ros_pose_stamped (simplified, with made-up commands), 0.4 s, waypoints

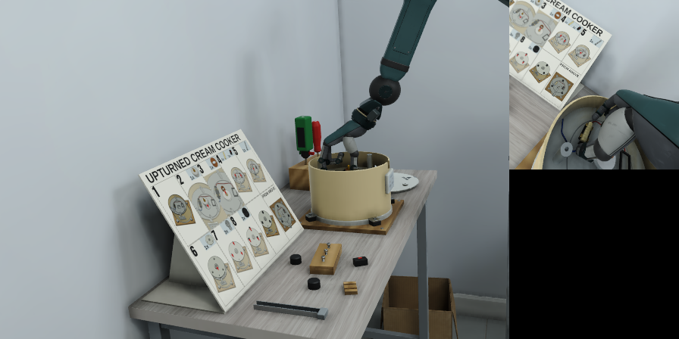R 266 -497 130, 19 2 -98, 10 -99 0, 33, tips 15 14 125, 15 80 125, 7 43 72. Base. Camera 1490 23 499, -82 -52 -25, -51 86 -10
pose: {position: {x: 0.2661, y: -0.4965, z: 0.1302}, orientation: {x: -0.994, y: -0.050, z: -0.095, w: 0.006}}
gripper: {position: 0.0328}
thumb: {thumb_x: 0.0148, thumb_y: 0.0137, thumb_z: 0.1246}
index: {index_x: 0.0148, index_y: 0.0796, index_z: 0.1254}
middle: {middle_x: 0.0065, middle_y: 0.0435, middle_z: 0.0720}
base: {forward: 0.0000, left: 0.0000, turn_left: 0.000}

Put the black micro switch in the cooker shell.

pose: {position: {x: 0.2661, y: -0.4966, z: 0.1411}, orientation: {x: -0.994, y: -0.050, z: -0.096, w: 0.006}}
gripper: {position: 0.0312}
thumb: {thumb_x: 0.0148, thumb_y: 0.0162, thumb_z: 0.1246}
index: {index_x: 0.0149, index_y: 0.0770, index_z: 0.1254}
middle: {middle_x: 0.0065, middle_y: 0.0436, middle_z: 0.0735}
